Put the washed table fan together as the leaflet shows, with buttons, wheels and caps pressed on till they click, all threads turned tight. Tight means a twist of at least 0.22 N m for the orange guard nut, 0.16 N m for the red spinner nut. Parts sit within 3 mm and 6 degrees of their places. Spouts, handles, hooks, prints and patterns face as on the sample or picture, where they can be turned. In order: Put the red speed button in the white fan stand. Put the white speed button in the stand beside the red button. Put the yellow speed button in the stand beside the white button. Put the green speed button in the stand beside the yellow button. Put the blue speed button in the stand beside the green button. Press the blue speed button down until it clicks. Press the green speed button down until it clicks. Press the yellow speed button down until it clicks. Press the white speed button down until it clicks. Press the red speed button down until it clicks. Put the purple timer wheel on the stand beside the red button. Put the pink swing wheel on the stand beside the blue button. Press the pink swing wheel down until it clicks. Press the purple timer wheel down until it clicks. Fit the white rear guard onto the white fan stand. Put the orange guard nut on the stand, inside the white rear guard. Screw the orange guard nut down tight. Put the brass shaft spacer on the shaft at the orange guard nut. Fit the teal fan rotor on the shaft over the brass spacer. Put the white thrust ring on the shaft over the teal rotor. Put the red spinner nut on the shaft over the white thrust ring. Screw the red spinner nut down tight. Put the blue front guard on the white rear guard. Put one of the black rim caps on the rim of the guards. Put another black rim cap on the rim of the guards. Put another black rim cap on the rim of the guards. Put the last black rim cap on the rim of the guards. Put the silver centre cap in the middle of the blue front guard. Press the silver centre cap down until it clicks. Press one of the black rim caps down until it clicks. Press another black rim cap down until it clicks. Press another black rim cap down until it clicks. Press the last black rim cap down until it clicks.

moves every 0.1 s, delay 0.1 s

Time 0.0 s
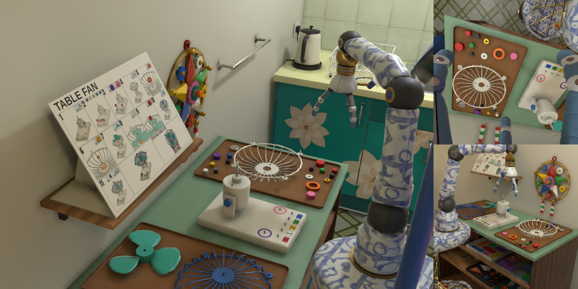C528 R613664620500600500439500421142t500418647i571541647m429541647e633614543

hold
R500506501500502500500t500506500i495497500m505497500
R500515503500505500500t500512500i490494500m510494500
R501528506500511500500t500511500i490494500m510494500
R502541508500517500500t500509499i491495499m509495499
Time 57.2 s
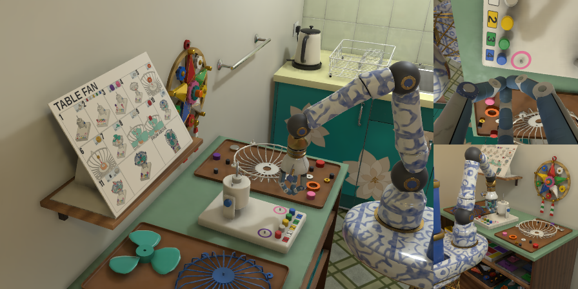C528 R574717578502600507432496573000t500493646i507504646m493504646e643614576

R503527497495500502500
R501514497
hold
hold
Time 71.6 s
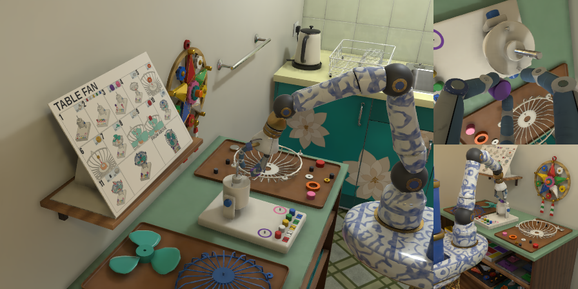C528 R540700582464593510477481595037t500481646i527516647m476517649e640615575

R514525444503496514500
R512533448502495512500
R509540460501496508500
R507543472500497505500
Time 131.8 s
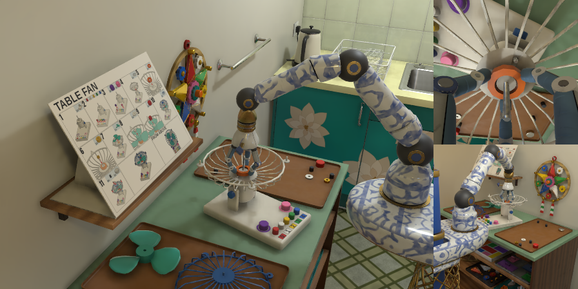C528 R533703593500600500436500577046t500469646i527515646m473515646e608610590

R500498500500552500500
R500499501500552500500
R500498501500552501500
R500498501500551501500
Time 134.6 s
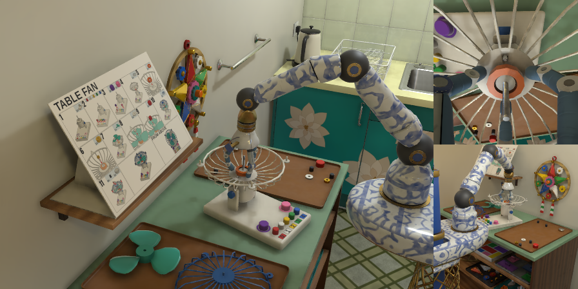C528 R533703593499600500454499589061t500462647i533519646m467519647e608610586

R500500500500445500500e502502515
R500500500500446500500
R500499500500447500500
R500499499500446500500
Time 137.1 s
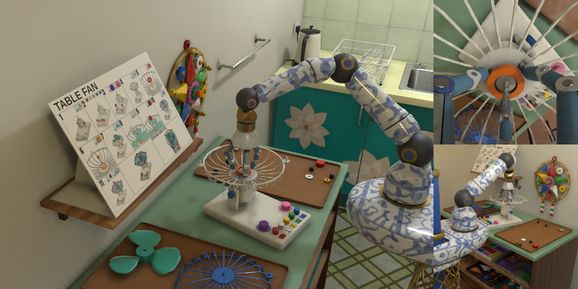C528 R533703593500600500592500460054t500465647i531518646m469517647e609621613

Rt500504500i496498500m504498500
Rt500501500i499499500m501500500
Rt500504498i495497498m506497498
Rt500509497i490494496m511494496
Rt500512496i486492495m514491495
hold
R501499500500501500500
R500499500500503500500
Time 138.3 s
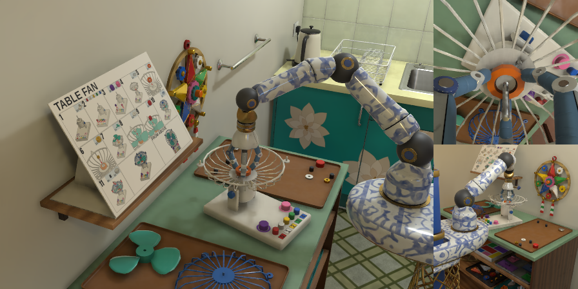C528 R533703593500600500578500437046t500469646i527516646m473516646e609620612

R501499500500555500500
R501499500500555500500
R500499500500555501500
R501499500500554501500
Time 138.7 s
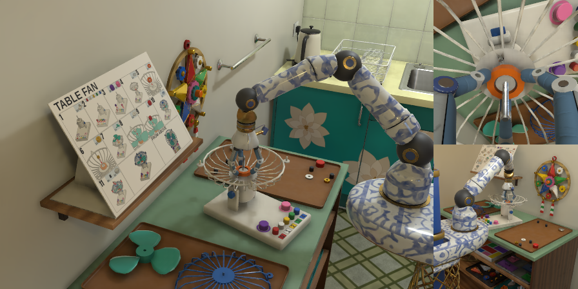C528 R533703593500600500509500400046t500469646i526516646m473516646e609616606

R501499500500554500500i489492496m513492495e500495490
R501499500499555500500
R500499500499556500500
R500499499500554500500
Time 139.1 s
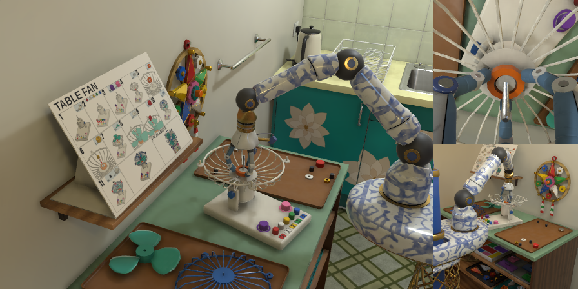C528 R533703593500600500433500425046t500470646i527516646m473516646e609613601

R500499499500554500500
R501499500500555501500
R501499500500554501500
R500499500500554500500
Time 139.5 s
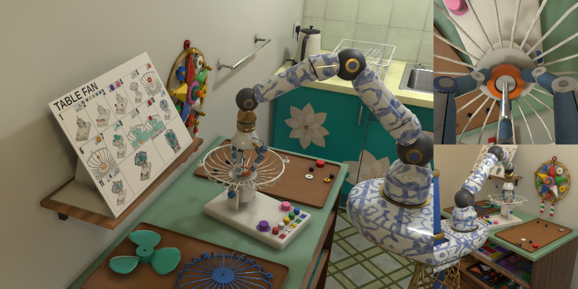C528 R533703593500600500400500497046t500470646i527516646m473516646e609611595

R500499500500555500500
R500499499500555501500
R500499499500555501500
R500498500500555500500
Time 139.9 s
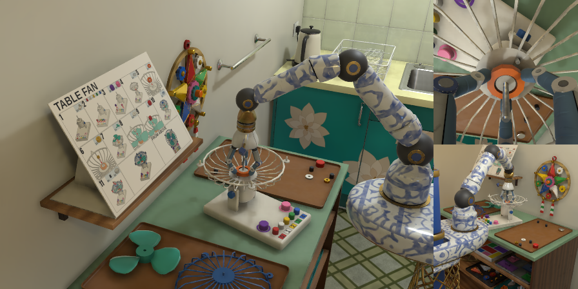C528 R533703593500600500429500570046t500470646i527516646m473516646e608610589

R500498500500554500500e499499491
R500499500500555501500m512490495
R500498500500555501500
R500498500500555500500
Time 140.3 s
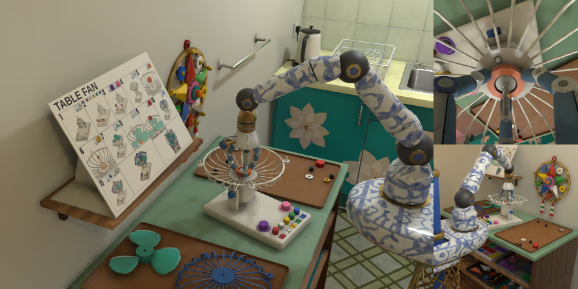C528 R533703593500600500502500600046t500469646i527516646m473516646e608610585

R500498500500555500500
R500498500500554500500
R500499500501554500500
R500499501501554500500
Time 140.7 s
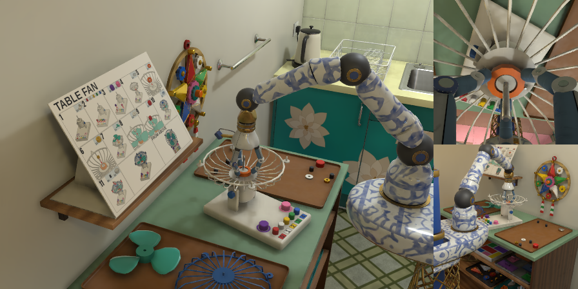C528 R533703592500600500574500567046t500470646i527516646m473516646e607610579

R500498501500542501500
R500498501500521501500
R500498500500506500500
hold
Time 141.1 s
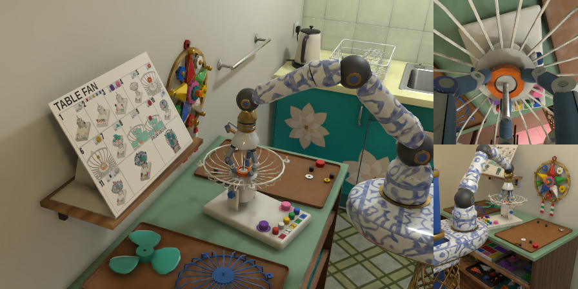C528 R533704592499600500599501515046t500469646i527516646m473516646e606610575

hold
R500498501501498500500t500505499i494495498m506495498
R500499501501496500500t500501500i500500501m501500500
R500499501500495500500t500499500i501500500m500501500
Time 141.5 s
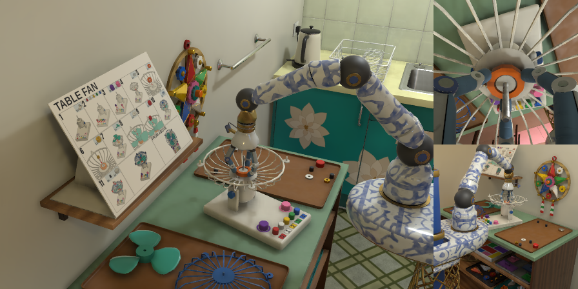C528 R533704592500600500599500515047t500469646i527516646m472516646e606610575

R500499500500492500500t500499500i502500500m499501500
R500500500500474500500t500498499i502500499
R501500500500456500500t500497500i503501500m498501500
R501500500500448499500t500495500i505502500m496502500
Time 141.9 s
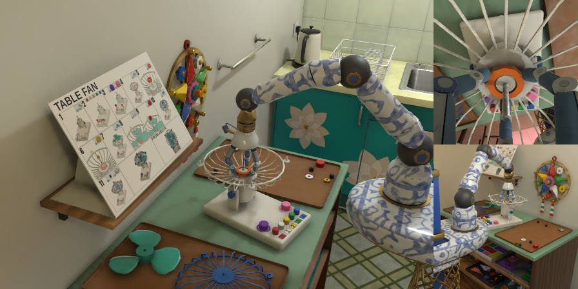C528 R533703593500600501594500534051t500467647i529518647m471517647e606610576

R500500500500446499500t500495500i504502500
R500500500500446500500e503500516
R500500500500445500500t500499500i501500500
R501499500500445499500
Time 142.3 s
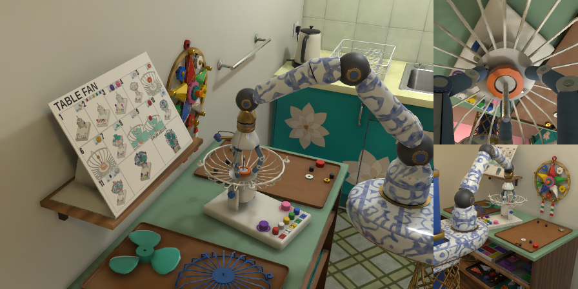C528 R533703593500600501542500591061t500462646i533519647m467519647e607610582

R500499499500446499500
R500500500500447500500
R500500500500446500500
R500500500500445499500
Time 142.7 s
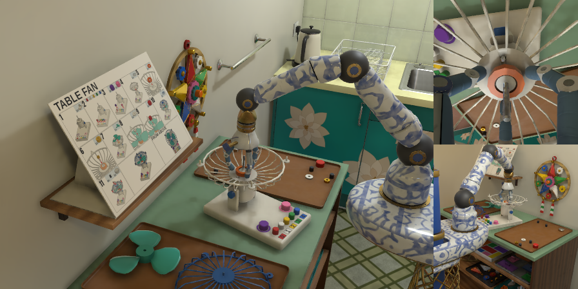C528 R533703593499600501463499593061t500462647i533519647m467519647e608610587

R500500500500446499500
R500500500500446499500
R500500500500446500500
R500500500500445500500
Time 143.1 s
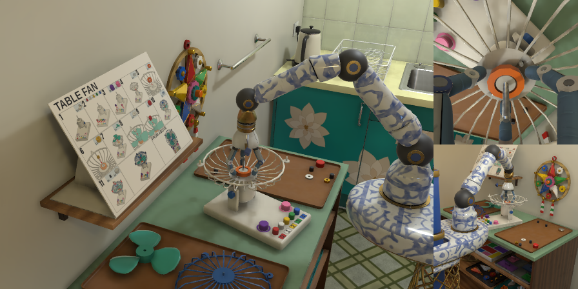C528 R533703593500600501407500538061t500462647i533519647m467519647e608611592

R500500500500446500500
R500500500500446499500e501505516
R500500500500446499500
R500499500500445500500
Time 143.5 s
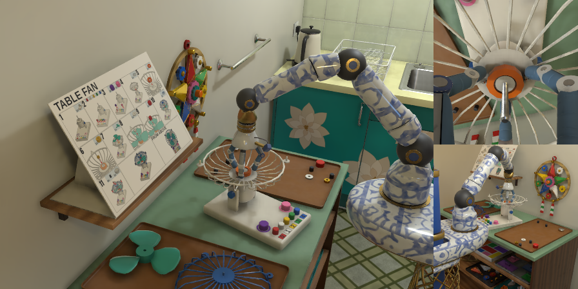C528 R533703592500600500409500459061t500462647i533519647m467519647e609612597

R500500500500446500500
R500500500500446500500
R500500500500446500500
R501500500501445500500
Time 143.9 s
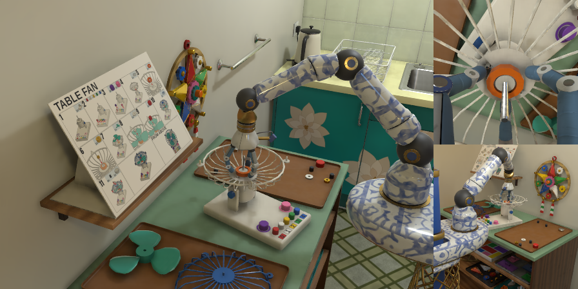C528 R533703593500600500466500406061t500462647i533519647m467519647e609614603

R500500500501445500500
R500500500500446499500
R500500500500446499500e500511516
R500499500500445500500
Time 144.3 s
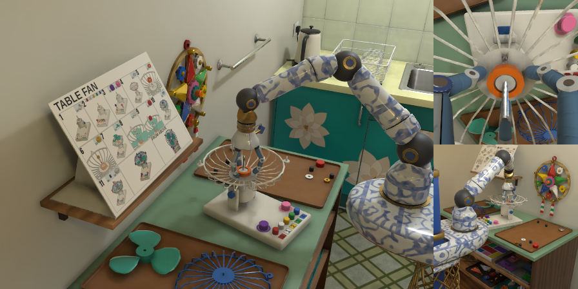C528 R533703593500600500545500411061t500462647i533519647m467519647e609617608

R500499500500449500500
R500500500500469500500
R500500500500489500500
hold
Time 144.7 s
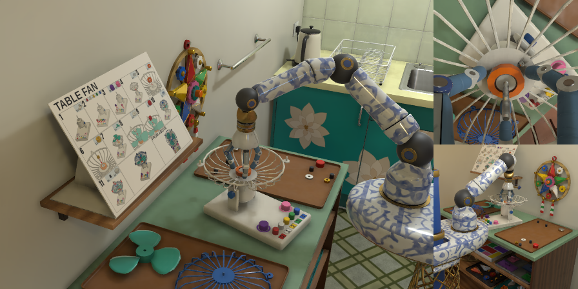C528 R533703593500600500591500458061t500462647i533519647m467519647e609621613

hold
Rt500503500i497499500m503499500
Rt500505500i496498500m505498500
Rt500505500i496497500m505497500
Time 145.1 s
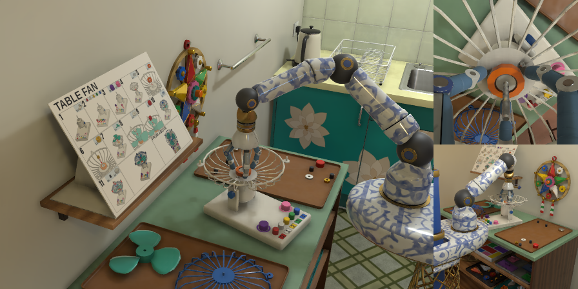C528 R533703593500600500591500459058t500463647i532519647m468518647e609621613

Rt500505500i496497500m505497500
Rt500505500i500499500m504497500
Rt500503499i495497498m504498498
Rt500507497i489494496m509495496
Rt500510496i485491494m513493494
Ri486492495m512493495
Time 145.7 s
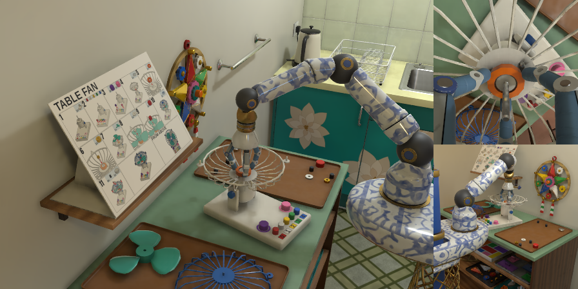C528 R533703593500600500591500459047t500469646i529517646m474515646e609621613

R500499500500501500500
R500499500500507501500
R500499500500525501500
R500499500500544500500m511493496
R500499500500553500500
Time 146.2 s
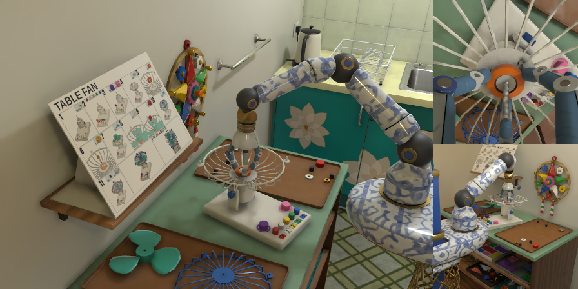C528 R533703593499600500584501445047t500469646i529516646m474515646e609620612

R500499500500555500500
R501499500500555500500
R500499500500555500500e500494490
R501499500500554501500
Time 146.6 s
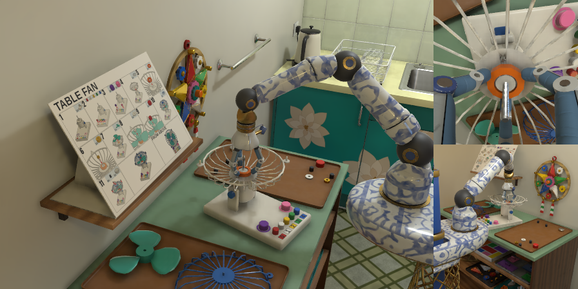C528 R533703593500600501518501402047t500469646i528516646m474515646e609616606

R501499500500554501500
R501499500500554500500
R500499500499555500500
R500499500499555501500
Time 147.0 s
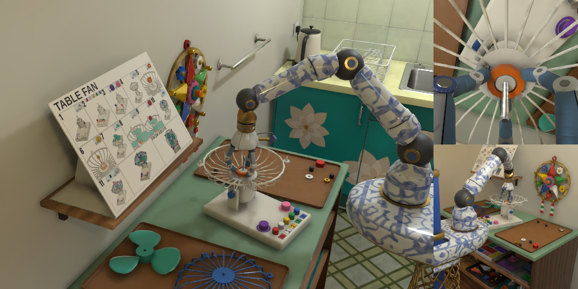C528 R533703593500600501442501419047t500469646i528516646m474515646e609614601

R501499500500555501500
R501499500500554500500
R500499500500554500500
R500499500500555500500
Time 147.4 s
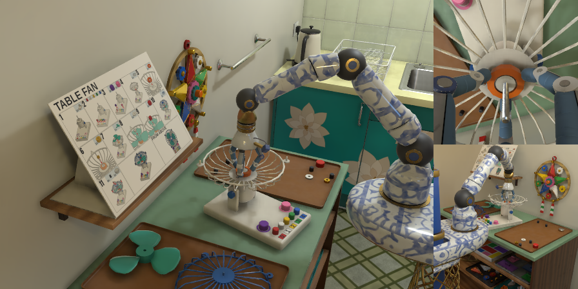C528 R533704593500600500401500486047t500469646i528517646m474515646e609612595

R501499500500555501500
R501499500500555501500
R501498500500555501500e499498491
R500499500500555500500
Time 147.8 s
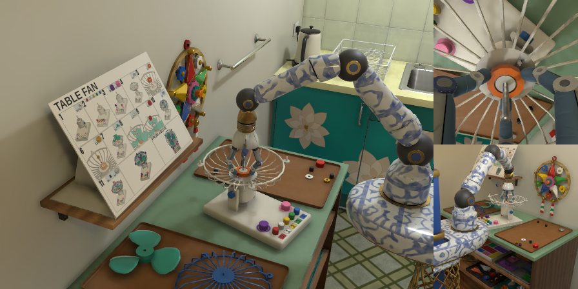C528 R533704593500600500422499563047t500469646i528516646m474516646e608610590

R500499500500555500500
R500498500500555501500
R500498500500555501500
R501498500500554501500
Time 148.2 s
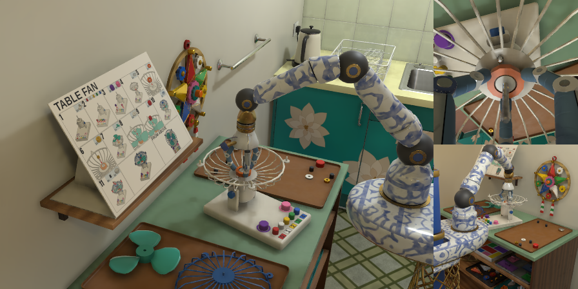C528 R533704593500600500493500600047t500469646i528516646m474515646e608610585

R500498500500554500500
R500498500500555500500
R500499501500555501500i485493495m510491495
R500499500500556501500
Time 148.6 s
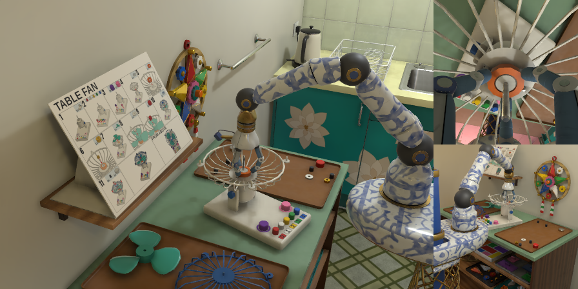C528 R533704593500600500566500575047t500469646i528516646m474516646e607610580

R500499500500551500500
R500499500500532500500
R500498500501512500500
hold
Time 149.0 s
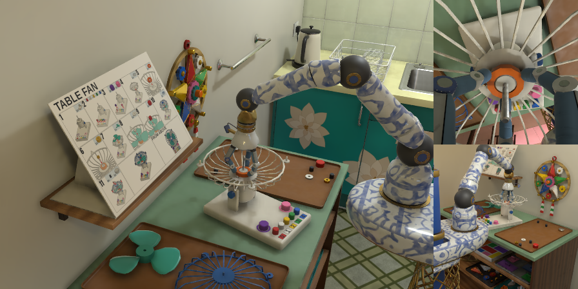C528 R533704593500600500599501516047t500469646i528516646m473515646e606610575

hold
R500499500500498500500t500507498i490495497m509494497
R500499500500496500500t500502499i497498499m503498499
R500498500500495500500t500499500i501500500m500501500
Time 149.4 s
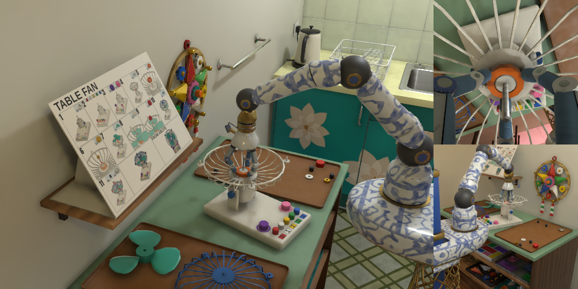C528 R533704593500600501599500515047t500469646i528517646m473515646e606610575

R500499500500492500500t500499500m499501500
R500499500500475500500t500498500i502500500m499501500
R501500500500457499500t500497500i502501500m498501500
R501500501500448499500t500496500i503502500m497502500
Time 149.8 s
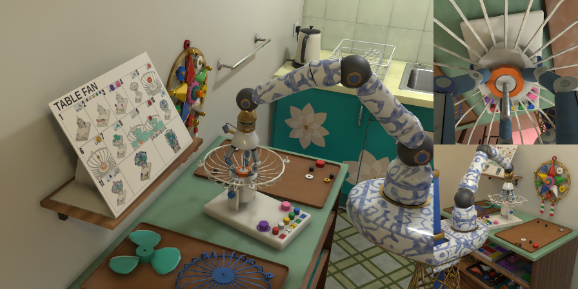C528 R532703592499600500594500534050t500467646i529517646m471516646e606610576

R500500500500445500500e503499516
R500500500500446500500i502501500m498502500
R500500500500445499500t500499500m498501500
R500500500500446499500t500499501m498501500
